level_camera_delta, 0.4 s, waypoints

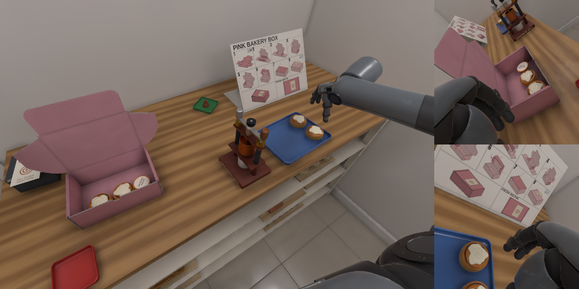R 383 459 605, 10 99 1, -1 -1 100, 90, tips 17 -6 124, 28 100 125, 6 100 124, -13 40 66. L -548 389 223, -1 100 0, -79 -1 -61, 32, tips 16 -22 123, 26 -71 124, 6 -70 125, -15 -71 121. Base. Head -17 47. Camera 1466, 0 73 68, 100 0 0

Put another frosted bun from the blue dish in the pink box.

R526572508500507499501t500500500i500500500m500499501r500500500 L500500500500500500499t500500500i500500500m500500500r500500500 B500500500 E500500
